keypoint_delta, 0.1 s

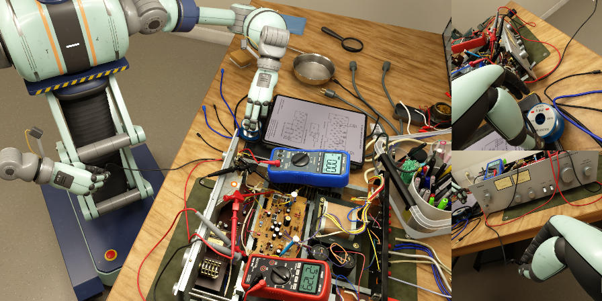R -275 837 637, 41 65 64, 82 4 -57, 0, tips 14 37 124, 17 54 125, 6 45 62, -10 44 56. L 120 793 827, 1 100 -1, 26 1 97, 74, tips 15 -3 124, 24 -91 125, 6 -91 125, -10 -40 66. Camera 879, 4 75 66, 100 -5 0

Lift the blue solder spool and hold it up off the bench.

R475502493499500500499500500t504517494i503483493m500500500r500500500 L500500500499500496501500504t500500500i500500500m500500500r500500500
